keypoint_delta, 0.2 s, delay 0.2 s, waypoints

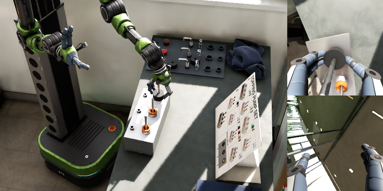R -263 922 1146, 44 -69 -57, -42 -72 56, 126, tips 0 -75 146, 12 74 147, -12 74 147. L 32 1415 1402, -11 99 8, 83 14 -54, 46, tips 0 31 145, 12 -31 146, -12 -32 146. Base. Camera 1551, -2 71 70, 100 3 0

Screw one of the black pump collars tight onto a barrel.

R499500500501501500501501499t500500500i500500500m500500500 L498499497485499502529504508t500483495i500513497m500513497 B500499500
